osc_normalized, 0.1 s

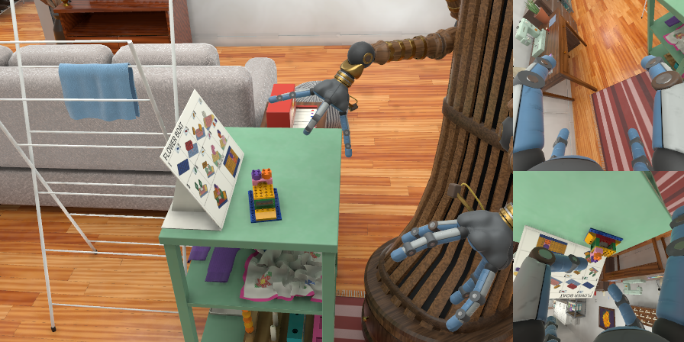R 446 -235 966, 70 2 -71, 47 74 48, 60, tips 0 -40 171, 146 0 157, 0 39 171, -146 0 157. L 589 491 1043, 71 -27 -65, -29 -95 8, 195, tips 0 110 179, 110 0 179, 0 -110 179, -110 0 179. Base. Camera 1195 1073 1869, -33 -75 -57, -90 44 -7

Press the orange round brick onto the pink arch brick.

[-0.015, -0.001, -0.012, -0.003, -0.023, 0.002, 0.38, 0.000, 0.000, 0.000, 0.000, 0.000, 0.000, 0.000, 0.000, 0.000, 0.000, 0.000, 0.000, 0.000, 0.000, 0.000, 0.000, 0.000, 0.000, -1.00, 0.000, 0.000, 0.000, 0.000, 0.000, 0.000, 0.000, 0.000, 0.000, 0.000, 0.000, 0.000, 0.000, 0.000, 0.000]
